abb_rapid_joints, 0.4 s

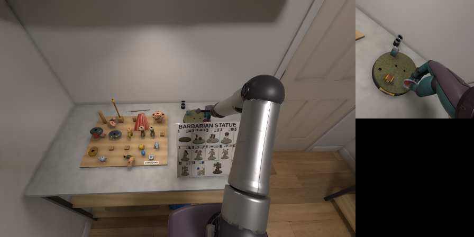R joints 16 55 11 89 -6 -2 -6, 676 -52 83, 5 2 -100, 100 0 5, 0, tips 16 38 124, 25 54 125, 6 54 125, -10 43 56, -22 42 51. Torso joints 785. Base. Camera 22 151 828, 66 -2 -75, -3 -100 0
MoveAbsJ [16.2,55.0,11.1,88.5,-6.2,-2.0,-6.2], vmax, fine, tool0;
g_MoveTo 0.3;
Set_thumb [15.9,38.4,123.8];
Set_index [24.6,53.8,125.3];
Set_middle [6.0,53.6,125.0];
Set_ring [-10.0,43.1,55.7];
Set_little [-22.0,41.8,51.0];
Set_torso [784.8];
Set_base [0.0,0.0,0.0];

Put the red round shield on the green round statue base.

MoveAbsJ [15.9,55.6,10.9,88.5,-6.1,-2.6,-6.1], vmax, fine, tool0;
g_MoveTo 0.4;
Set_thumb [18.3,54.5,117.7];
Set_index [22.6,46.7,122.4];
Set_middle [5.0,44.7,120.1];
Set_ring [-10.4,42.5,55.9];
Set_little [-21.4,41.4,51.1];
Set_base [0.0,0.1,0.0];
